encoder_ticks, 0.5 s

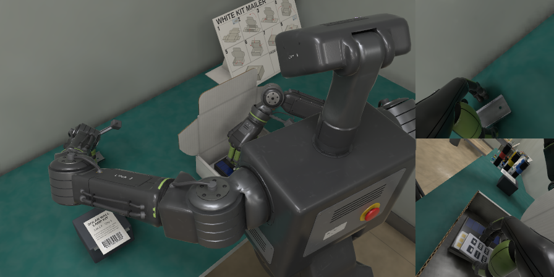R joints 32 33 -44 106 74 -80 -48, 374 -76 51, -1 0 -100, -12 99 0, 35, tips 15 17 124, 23 68 124, 7 66 125, -11 43 56, -22 42 51. L joints 76 40 -108 60 61 -32 54, 645 338 14, 1 -2 -100, -99 -17 -1, 56, tips 15 -9 124, 24 -79 126, 6 -81 125, -10 -40 66, -21 -39 60. Torso joints 432. Base. Camera -295 423 989, 61 -34 -71, -49 -87 0
2413,2425,1543,3256,2895,1140,1504,35,15,17,124,23,68,124,7,66,125,-11,43,56,-22,42,51,2918,2509,825,2734,2739,1679,2665,56,15,-9,124,24,-79,126,6,-81,125,-10,-40,66,-21,-39,60,432,0,0,2048

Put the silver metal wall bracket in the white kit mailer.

2405,2424,1541,3248,2890,1151,1493,48,15,9,124,23,77,125,7,78,125,-11,43,57,-22,41,53,2913,2505,823,2729,2751,1676,2656,52,15,-9,125,24,-70,125,6,-82,125,-10,-40,66,-21,-39,60,432,0,0,2048
